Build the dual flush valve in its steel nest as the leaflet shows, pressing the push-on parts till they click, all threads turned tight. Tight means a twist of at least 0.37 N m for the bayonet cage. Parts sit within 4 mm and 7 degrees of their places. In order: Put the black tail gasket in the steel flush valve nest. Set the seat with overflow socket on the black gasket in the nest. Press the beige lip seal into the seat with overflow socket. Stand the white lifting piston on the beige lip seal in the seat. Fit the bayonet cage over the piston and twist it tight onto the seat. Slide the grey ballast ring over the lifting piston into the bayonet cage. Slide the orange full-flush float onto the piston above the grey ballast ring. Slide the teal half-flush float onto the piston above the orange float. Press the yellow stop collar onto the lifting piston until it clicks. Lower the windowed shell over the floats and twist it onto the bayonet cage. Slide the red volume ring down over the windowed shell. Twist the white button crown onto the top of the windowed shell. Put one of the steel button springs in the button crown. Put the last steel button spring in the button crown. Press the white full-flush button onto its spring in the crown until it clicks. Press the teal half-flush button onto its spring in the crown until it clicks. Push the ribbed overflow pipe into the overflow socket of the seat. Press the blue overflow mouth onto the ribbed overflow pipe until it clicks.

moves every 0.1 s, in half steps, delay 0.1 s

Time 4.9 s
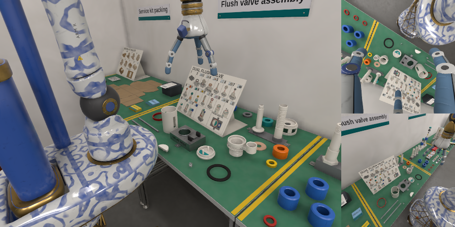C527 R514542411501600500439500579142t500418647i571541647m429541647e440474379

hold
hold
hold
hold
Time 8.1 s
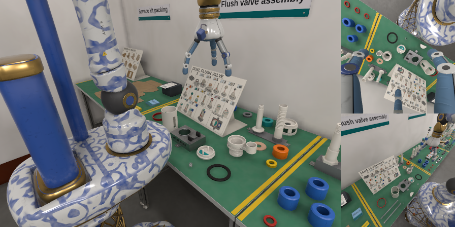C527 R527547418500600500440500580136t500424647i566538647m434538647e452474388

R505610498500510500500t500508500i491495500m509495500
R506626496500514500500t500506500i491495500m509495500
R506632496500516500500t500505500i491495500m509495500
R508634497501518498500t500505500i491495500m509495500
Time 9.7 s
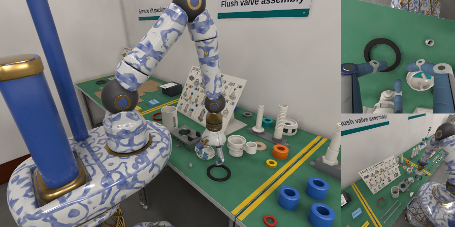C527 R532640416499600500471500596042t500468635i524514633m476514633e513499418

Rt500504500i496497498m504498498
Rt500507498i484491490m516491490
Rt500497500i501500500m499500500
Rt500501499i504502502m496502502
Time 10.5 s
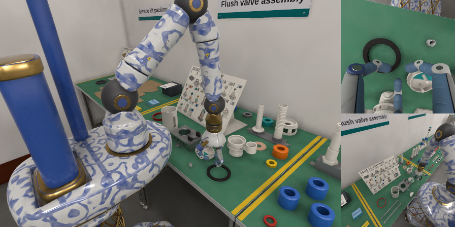C527 R532641416500600500471500596034t500475632i521512632m478512632e514500417

R501508498
R501512498
R500512500
R500510500
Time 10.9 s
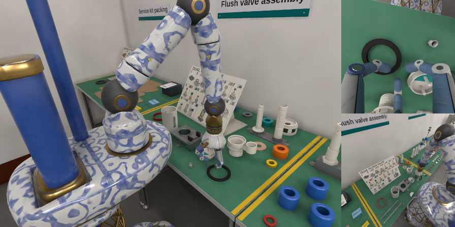C527 R532643416500600500471500596034t500475632i522512632m478512633e515501417

R500510500
R500512500
R500512500
R500510500
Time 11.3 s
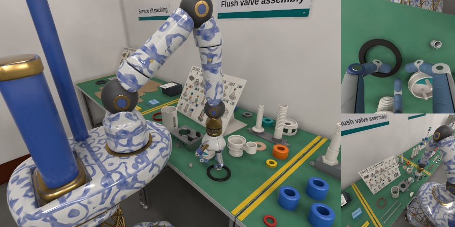C527 R533645416500600500471500596034t500475632i522512632m478512633e517503416

R500510500
R500510500
R500508500
R500506500
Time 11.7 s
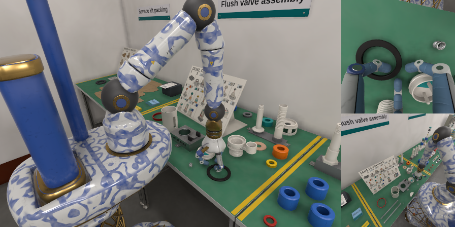C527 R533647416500600500471500596034t500475632i522512632m478512633e519505416

R500504500
R500504500
R500506500
R500506500
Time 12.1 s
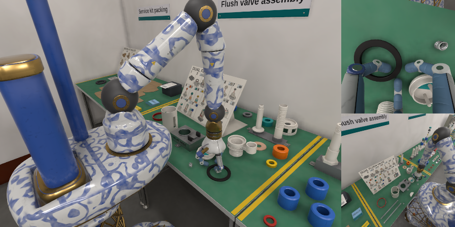C527 R533648416500600500471500596034t500475632i522512632m478512632e520506415

R500500500
Rt500500501
Rm500501501
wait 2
Rt500499500
Rt500501500i499500500m501500501
Rt500505500i496498500m504498500
hold
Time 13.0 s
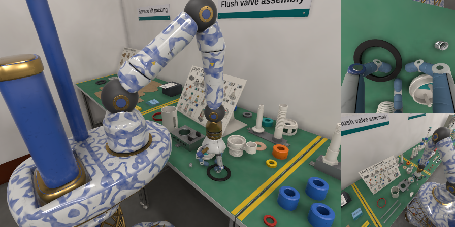C527 R533648416500600500471500596033t500476633i522512632m479512632e520506415

Rt500504500i496498500m504498500
Rt500503500i496498500m504498500
Rt500503500i496498500m504498500
Rt500503500i496498500m504498500
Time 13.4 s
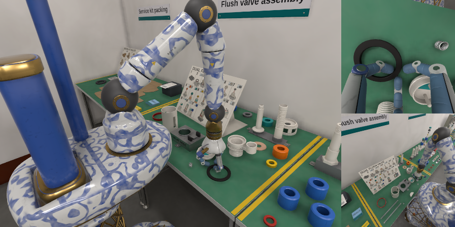C527 R533648416500600500471500596023t500481633i517510632m483510632e520506415

Rt500504500i496498500m504498500
R500502500t500504500i496498500m504498500
Rt500504500i496497500m504497500
Rt500499500i496497500m499500500
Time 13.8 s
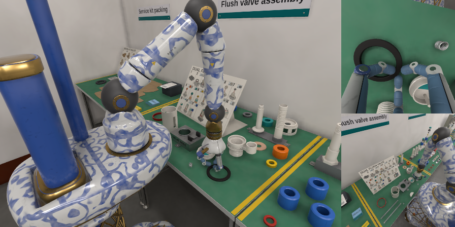C527 R533648416500600500471500596014t500485633i513508633m487508632e520506415

Rt500500499i499499499m501499499
R498502499t500503498i497498497m504497497
Rt500504498i497498497m505497497
R500500500
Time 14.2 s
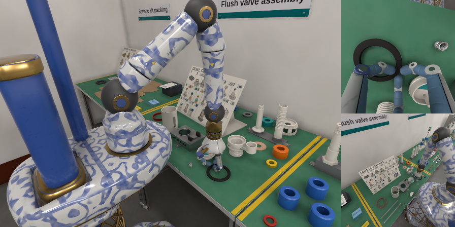C527 R532649416500600500471500596013t500485632i511507632m488507632e520506415

hold
Rm503497498
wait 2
R500494500
R500486500
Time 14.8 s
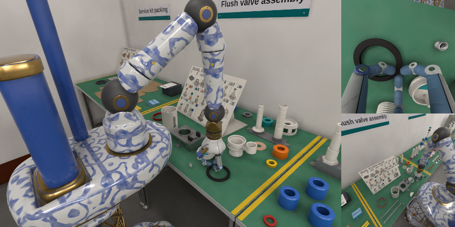C527 R533649416500600500471500596012t500485632i511507632m489507632e520506415

R500482500
R500480500
R502474501i497496497m502497498
R500464500
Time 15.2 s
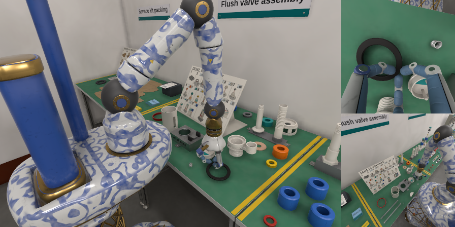C527 R532645416500600500471500596012t500485632i511507632m489507632e518503416

R501452498500498500500
R500442500500494500500
R497432507500484500500
R487424518500472500500
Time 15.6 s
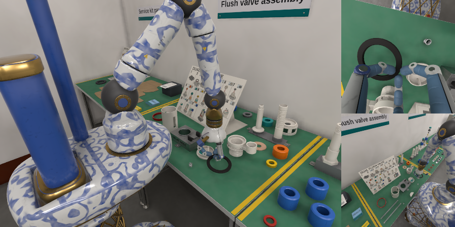C527 R532634416500600500468500595012t500485632i511507632m489507632e509495417

R475426535500462500500
R465434550500454500500
R458450556499450502500
R457460559499448502500
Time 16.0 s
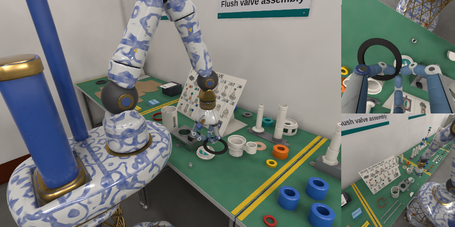C527 R527619425501600500442500581012t500485632i511507632m489507632e493485418

R457468559500448500500
R457474559502448501500t500504498i498496498m501497499
R455480558502450501500
R455484558500450500500
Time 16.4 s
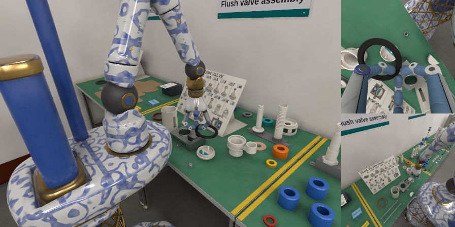C527 R517612437501600500416500554012t500485632i511507632m489507632e482480418

R454488560500448500500
R454490560501448503500e478498514
R450496563501450503500
R447504566502450501500
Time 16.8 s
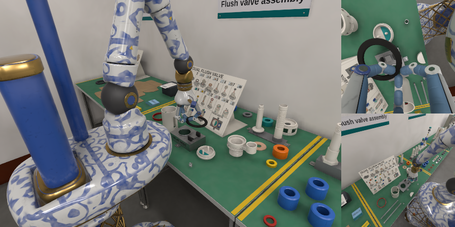C527 R507610450500600500402500518012t500485632i511507632m489507632e476479420

R446518567502450501500
R450532565500452500500
R463546546500462500500
R480550524502474501500
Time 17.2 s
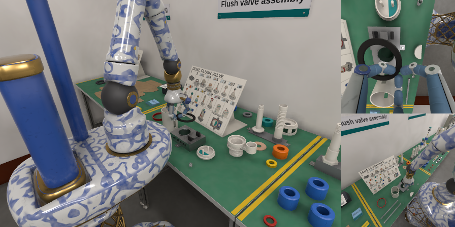C527 R496615464501600500401501483012t500485633i511507632m489507632e475481428

R492542507502486501500
R497528501503494499500
R500514500
R501506498
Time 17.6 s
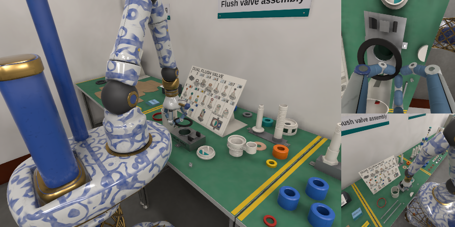C527 R494623465501600501404501473012t500485633i511507632m489507632e478486436

hold
hold
hold
R504506500m500496499
R506512501
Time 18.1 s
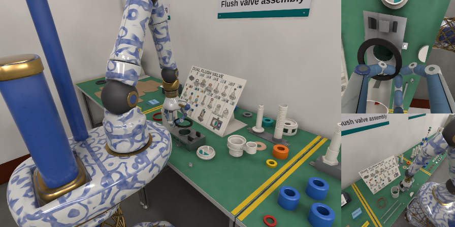C527 R494623465501600501404501474012t500485633i511507632m489507632e479487437

R505522503
R504528502499500497500
R502536501
R500538500
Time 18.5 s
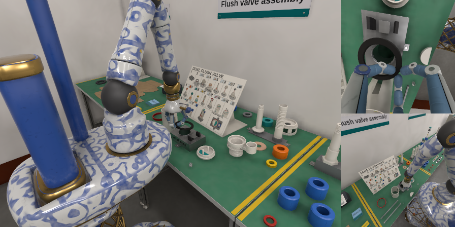C527 R496628466501600501404502474012t500485633i511507632m489507632e481490441

R501532498
R501524498
R500514500
R500508500
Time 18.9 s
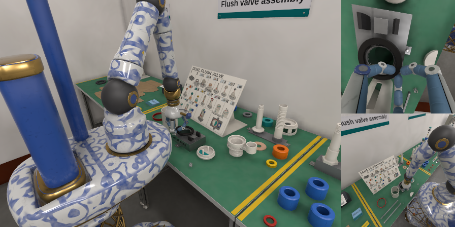C527 R496635466502600500404502474012t500485633i511507632m489507632e483495446

hold
R500502500
hold
hold
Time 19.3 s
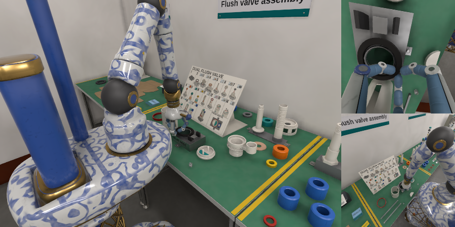C527 R496636466502600500404502474012t500485633i511507632m489507632e484496447

hold
R498500499502500501500
R497500501504500500500
R497504501504500500500
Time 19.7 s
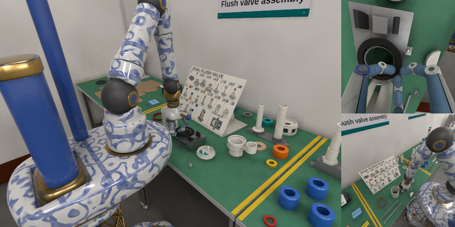C527 R496636466502600501404502474012t500485633i511507632m489507632e484496447

R497506501
R500508500
R500506500
R500504500
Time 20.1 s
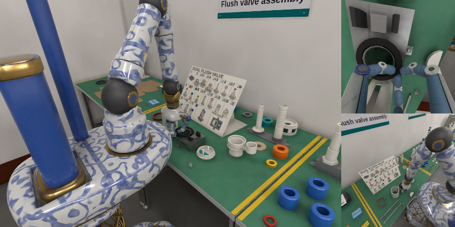C527 R495637466502600503404503474012t500485632i511507632m489507632e485496447

R500506500
hold
hold
R498500499t500502499i499497499m500498499
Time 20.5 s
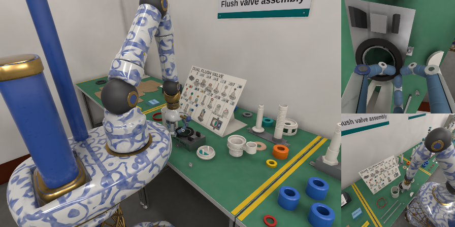C527 R496638466502600503404503474011t500485631i511507632m489507632e485497448

R498496499t500501500i500499500m500499500
R500494500t500499500i500501500m499500500
R500494500t500499500i501501500m499501500
R500492500t500498500i502501500m498501500
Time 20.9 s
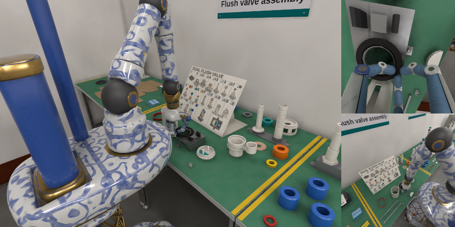C527 R495637466502600503404503474012t500485632i511507632m489507632e485496447

R500490500t500498500i503501500m497502500
R500488500t500496500i506503500m495503500
R500488500m495503500
R500490500
